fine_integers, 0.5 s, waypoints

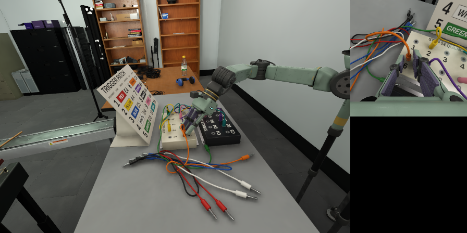R 832 186 76, 52 43 -74, 64 -77 1, 21. Base. Camera 736 733 447, 22 -84 -49, -97 -22 -6
83221,18638,7602,-25625,-9280,-9961,2099,0,0,0

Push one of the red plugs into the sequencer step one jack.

78893,15084,15279,-25624,-9285,-9961,2099,2,-3,0
